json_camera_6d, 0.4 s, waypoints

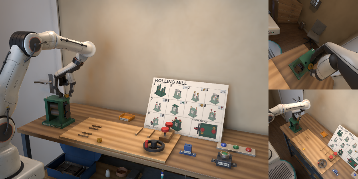R -402 26 1449, -1 96 28, -100 -2 6, 30, tips 12 41 176, 34 92 178, 9 92 178, -14 57 93, -30 56 84. Base. Camera 609, 0 -96 -28
{"arm": {"position": [-0.402, 0.026, 1.449], "rotation": [-0.064, 0.282, -0.957, -0.998, -0.023, 0.060], "gripper": 0.030, "thumb": [0.012, 0.041, 0.176], "index": [0.034, 0.092, 0.178], "middle": [0.009, 0.092, 0.178], "ring": [-0.014, 0.057, 0.093], "little": [-0.030, 0.056, 0.084]}, "base": [0.000, 0.000, 0.000]}

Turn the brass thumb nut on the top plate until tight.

{"arm": {"position": [-0.427, 0.032, 1.429], "rotation": [-0.017, 0.279, -0.960, -1.000, -0.005, 0.016], "gripper": 0.036, "thumb": [0.020, 0.036, 0.177], "index": [0.034, 0.092, 0.178], "middle": [0.009, 0.092, 0.178], "ring": [-0.014, 0.057, 0.093], "little": [-0.030, 0.056, 0.085]}, "base": [0.000, 0.000, 0.000]}
